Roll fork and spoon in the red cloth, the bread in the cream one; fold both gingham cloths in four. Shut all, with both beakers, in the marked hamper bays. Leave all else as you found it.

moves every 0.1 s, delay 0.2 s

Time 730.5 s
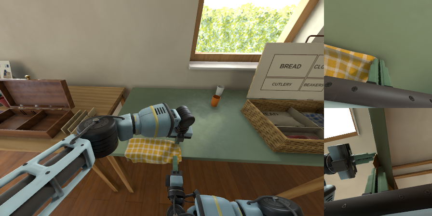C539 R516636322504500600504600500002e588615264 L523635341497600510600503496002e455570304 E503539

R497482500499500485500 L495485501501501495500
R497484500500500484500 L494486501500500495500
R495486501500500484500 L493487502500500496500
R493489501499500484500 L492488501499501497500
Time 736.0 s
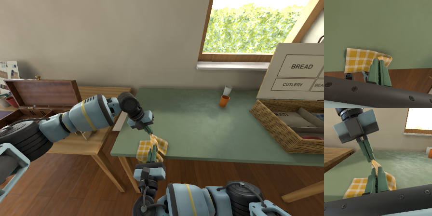C539 R490616324504500600595470496002e565613273 L487617344539592502592462495002e403570298 E503539

R491506500499500484500 L491507501500500498500
R489508500499500483500 L490506501499500498500
R488510500499500483500 L491507501499500498500
R489511500499500484500 L492508501500500498500
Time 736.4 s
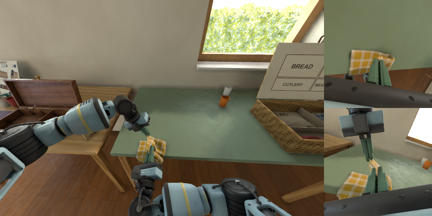C539 R486619324505500600585448496002e562612275 L483620344542591501591458495002e400572295 E503539

R490511501499500484500 L492509501500500498500
R490511501499499484500 L493508500499500498500
R491512500499499484500 L494509500499500498500
R493510501499500487500 L494507500
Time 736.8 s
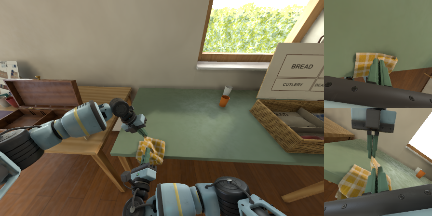C539 R482623324505500600570428496002e556611275 L480624344544590501590456495002e397574293 E503539

R495507501499500490500 L495505500500500499500
R497503500 L498503500
R500502500499500498500
hold
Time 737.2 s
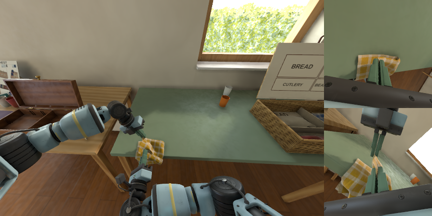C539 R479627324504500600556417498002e553610275 L478626344546589500589454496002e396576292 E503539

R500500500500500500500
R500500500
R499502500500500497500 L499502500500501499500
R499504499500500493500 L499504500499501498500
R498505499500500491500 L498505500499500497500
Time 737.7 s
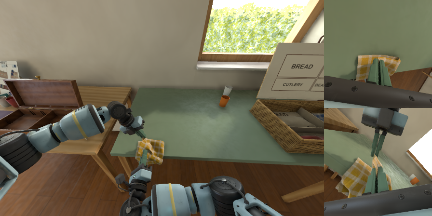C539 R479627324504500600556417498002e552610275 L478627344546589500589454496002e396576291 E503539

R498505500500500492500 L498504500
R499505500499500492500 L497505500500500498500
R499504499499500491500e496496503 L498505501500500498500
R498505499500500491500 L498505501499500498500
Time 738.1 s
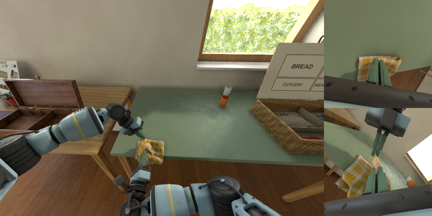C539 R478629324504500600546411498002e551610275 L477628344549587499587451496002e395578290 E503539

R498505500500500491500 L498505500499500497500
R499506499499500491500 L498505499
R498505499499500492500 L498505500500500498500
R498505499500500492500 L498505501500500498500
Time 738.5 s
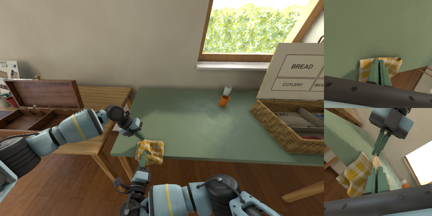C539 R478631324504499600534406498002e549609276 L476631345552585498585448496002e394579289 E503539

R498505500500500491500 L497505501499500497500
R499504500499500491500 L498504500
R499504499499500493500 L498504500500500498500
R500503499500500496500 L499504500
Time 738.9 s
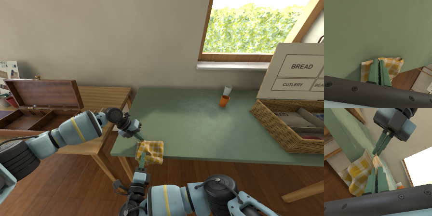C539 R477633324504499600522402498002e548609276 L475633345555583497583445496002e394581288 E503539

hold
hold
R500499500500500500510
R499498500
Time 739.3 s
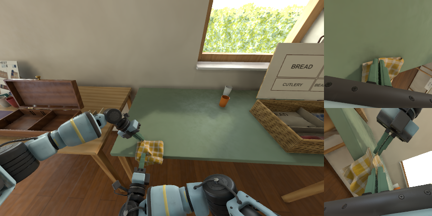C539 R477635324504499600515401499002e547608276 L475633345557582497582443496002e393582288 E503539

R499497500499501500500
hold
R500499500
hold
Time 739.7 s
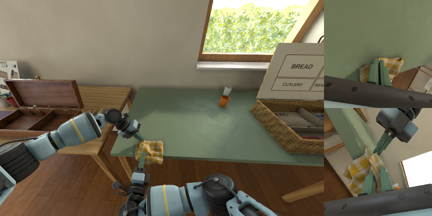C539 R476634323505500600515401499012e547608276 L475633345557582498582443496002e393582288 E503539

hold
hold
hold
hold
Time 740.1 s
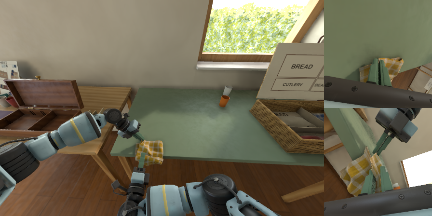C539 R476634323505500600515401500012e547608276 L475633345557582498582443496002e393582288 E503539

hold
R500501497
R500501493
R499501488
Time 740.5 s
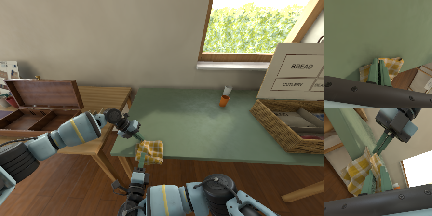C539 R476634323505500600515401500012e547608276 L475633345557582498582443496002e393582288 E503539

R499501486
R499501484500499500500
R500501484
R501501485
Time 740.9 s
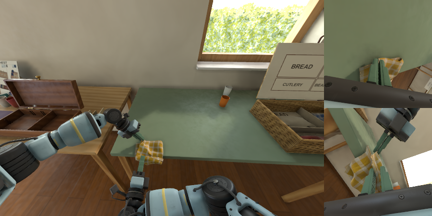C539 R476634319505500600515401499012e547609275 L475633345557582498582443496002e393582288 E503539

R500501485
R500500485
R501500485
R501500488
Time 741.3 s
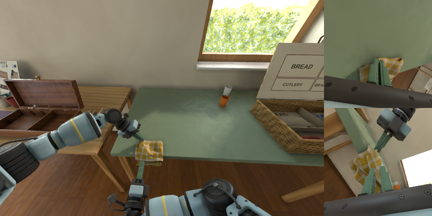C539 R476634312504500600515401500012e547611273 L475633345557582498582443496002e393582288 E503539

R501500491
R500500495e501505496
hold
hold
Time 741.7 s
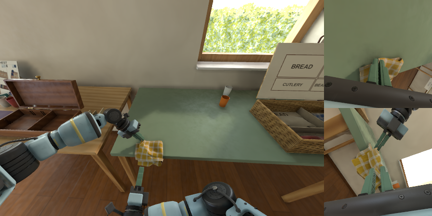C539 R477634306504500600515401500012e547612271 L475633345557582498582443496002e393582288 E503539

hold
hold
hold
hold
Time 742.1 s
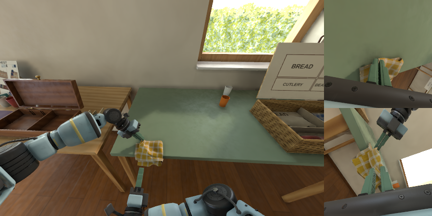C539 R477634306504500600515401500012e547613271 L475633345557582498582443496002e393582287 E503539

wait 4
R501498501498501503517
R502497502495502507500
R503495503491504510500
R504493504489505512500
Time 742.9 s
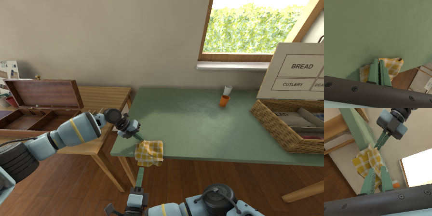C539 R477634306505501600517401501022e547613271 L475633345557582498582443496002e393582287 E503539

R504493504488505513500
R504493503488504513500
R504493503488504513500
R503493503489505513500
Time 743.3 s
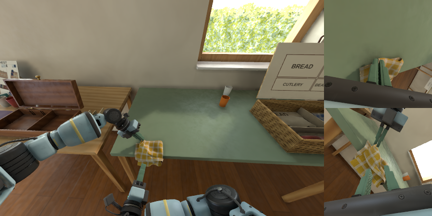C539 R479631308509518598534407514029e549614270 L475633345557582498582443496002e393582287 E503539

R503493503489505513500
R503492503488505513500
R503492503488505513500
R502493503489505513500
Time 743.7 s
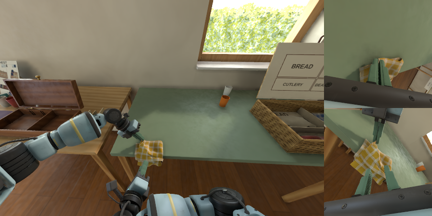C539 R480628309510537592552419526029e551615269 L475633345557582498582443496002e393582287 E503539

R502493503489505513500
R502493502489504512500
R501495501493502507500e503491511
Re506480526
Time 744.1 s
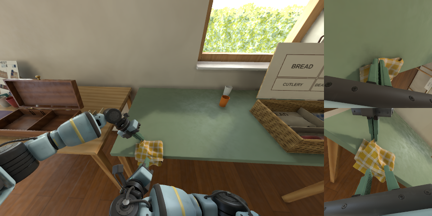C539 R481625310508555583569436535029e552617267 L475633345557582498582443496002e393582287 E503539

Re505474530
Re504473529
Re502471528
R500500501e500470525
